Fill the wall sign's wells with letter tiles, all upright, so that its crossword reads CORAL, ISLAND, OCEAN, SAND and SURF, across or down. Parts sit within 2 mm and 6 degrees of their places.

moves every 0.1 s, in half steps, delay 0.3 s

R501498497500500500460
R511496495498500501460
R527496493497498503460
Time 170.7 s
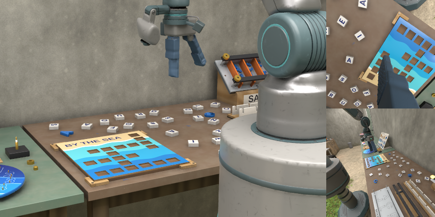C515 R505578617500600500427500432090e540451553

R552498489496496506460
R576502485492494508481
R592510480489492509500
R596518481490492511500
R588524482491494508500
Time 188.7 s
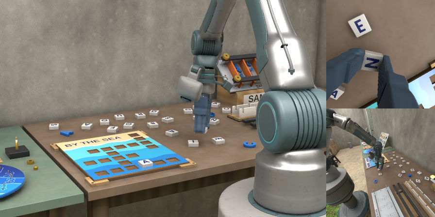C515 R522622627495599484475483405028e546497568

R459494424500462500500
R456496423498464501500
R457500425498464501500
R458504427498462501500
R459506430498464501500
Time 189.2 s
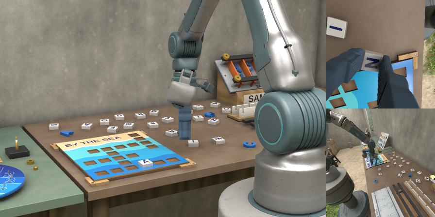C515 R510621607502599483509483402028e540491557

R461510434500468500500
R467512444500472500500
R476512454498476501500
R485510470499486503500
R490506482499492503500
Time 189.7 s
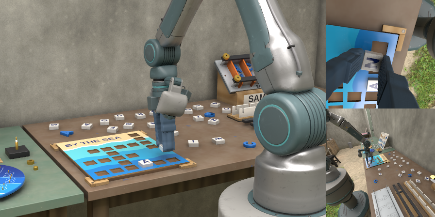C515 R499624589508598484540483410028e533490549

R497500493
hold
hold
hold
hold
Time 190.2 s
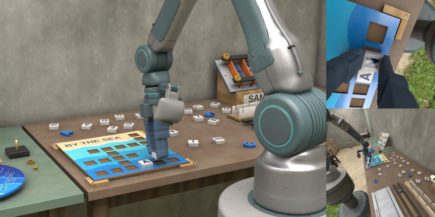C515 R496625585508598484547482413028e531490548

R503498501
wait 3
R502504499501500497500
R502508499
R499512498499500498500
R501512497
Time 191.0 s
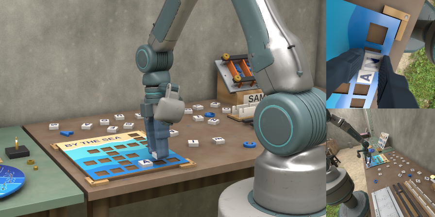C515 R497626586508598484547482413028e531490549

R502510499
R502508499
R502508499
R501506497
hold
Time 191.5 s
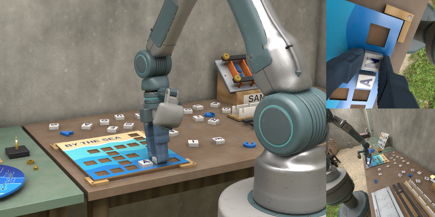C515 R497629586509598484547482413028e529492551

hold
hold
R501498497500500500510
R501498497500500500504
hold
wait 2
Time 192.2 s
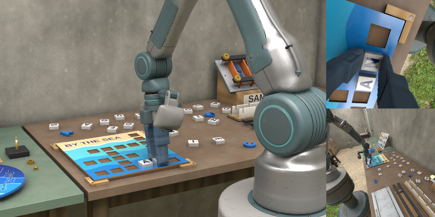C515 R497630585509598485546482413028e529492551

R500500500
hold
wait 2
R500486500
R503472501
R511472510
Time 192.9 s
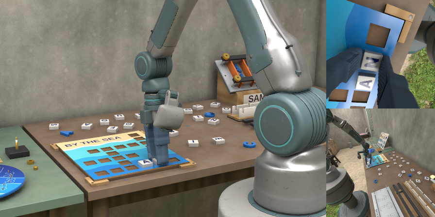C515 R497630585509598485547482413031e529492551

R523480523500500500505
R537482541498502501500
R552480554500504500500
R561482567500504500500
R566486574500504500500
